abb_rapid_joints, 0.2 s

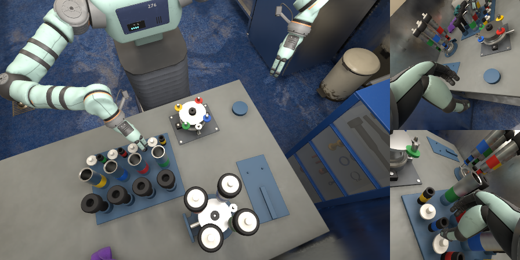R joints 70 66 -52 116 82 -77 64, 544 -163 886, 0 0 -100, 91 42 0, 38, tips 13 14 105, 20 65 106, 5 64 106. L joints 70 103 -49 104 140 -69 -7, 502 357 1003, 0 0 -100, -71 71 0, 43, tips 13 -11 104, 20 -67 105, 5 -67 105. Torso joints 169. Base. Camera 878 -62 1578, -40 13 -91, 35 94 -2
T_ROB_R: MoveAbsJ [70.1,66.4,-52.4,115.6,81.7,-77.2,64.3], vmax, fine, tool0;
T_ROB_R: g_MoveTo 37.8;
T_ROB_R: Set_thumb [12.7,14.0,104.6];
T_ROB_R: Set_index [19.6,64.6,105.6];
T_ROB_R: Set_middle [5.2,64.2,105.9];
T_ROB_L: MoveAbsJ [69.8,102.6,-48.8,104.0,139.6,-68.7,-7.3], vmax, fine, tool0;
T_ROB_L: g_MoveTo 43.5;
T_ROB_L: Set_thumb [13.0,-11.2,104.1];
T_ROB_L: Set_index [20.4,-67.4,105.2];
T_ROB_L: Set_middle [5.3,-67.2,105.2];
Set_torso [168.7];
Set_base [0.0,0.0,0.0];

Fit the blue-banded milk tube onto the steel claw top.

T_ROB_R: MoveAbsJ [68.8,65.7,-52.8,115.4,79.7,-76.3,64.3], vmax, fine, tool0;
T_ROB_R: g_MoveTo 26.6;
T_ROB_R: Set_thumb [12.7,20.0,104.6];
T_ROB_R: Set_index [19.6,58.9,105.6];
T_ROB_R: Set_middle [5.2,58.0,105.9];
T_ROB_L: g_MoveTo 43.6;
T_ROB_L: Set_thumb [13.4,-11.2,104.1];
T_ROB_L: Set_index [20.4,-67.5,105.1];
T_ROB_L: Set_middle [5.2,-66.9,105.2];
Set_base [-0.2,0.0,0.0];
